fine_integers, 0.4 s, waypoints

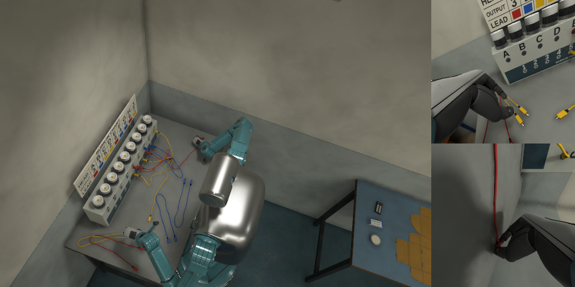R 304 -568 14, -12 -75 -65, 99 -16 0, 0, tips 15 35 124, 17 57 125, 7 44 72. L 416 186 136, 9 -31 -95, -99 -15 -5, 12, tips 15 -28 124, 15 -66 125, 6 -44 74. Base. Camera 76 561 1726, 6 -55 -83, -94 -31 14
30376,-56819,1350,18615,15798,-8650,23,1525,3549,12408,1724,5746,12523,661,4398,7190,41607,18577,13553,22145,-19245,4158,1200,1497,-2777,12410,1515,-6593,12532,628,-4359,7414,0,0,0

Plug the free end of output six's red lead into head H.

30714,-56643,3666,18283,16041,-8594,12,1930,6229,11264,2070,3116,11182,661,4396,6804,41578,18582,13532,22145,-19245,4157,1198,1483,-2771,12410,1456,-6603,12558,622,-4350,7413,-1,0,-1
